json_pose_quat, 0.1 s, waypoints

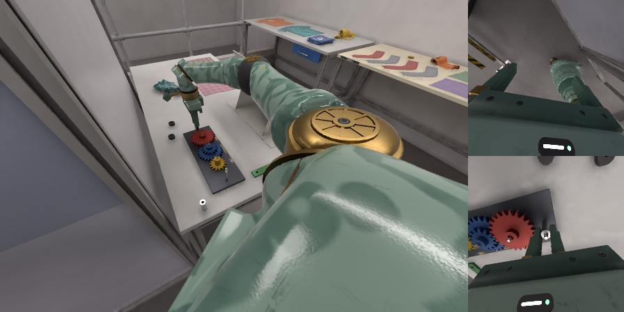R 536 -533 921, -1 -1 -100, 82 -57 0, 17. L 410 389 1099, 0 -1 -100, 0 -100 1, 110. Base. Head -62 48. Camera 100 -70 1382, 31 -59 -74, -88 -47 0
{"right": {"position": [0.536, -0.533, 0.921], "rotation": [0.003, 0.886, 0.463, -0.005], "gripper": 0.017}, "left": {"position": [0.410, 0.389, 1.099], "rotation": [0.003, 1.000, 0.000, 0.001], "gripper": 0.110}, "base": [0.000, 0.000, 0.000], "head": [-1.083, 0.838]}

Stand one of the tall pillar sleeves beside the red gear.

{"right": {"position": [0.536, -0.534, 0.915], "rotation": [0.004, 0.886, 0.464, -0.005], "gripper": 0.009}, "left": {"position": [0.409, 0.389, 1.098], "rotation": [0.000, 1.000, 0.001, 0.001]}, "base": [0.000, 0.001, 0.000], "head": [-1.080, 0.837]}
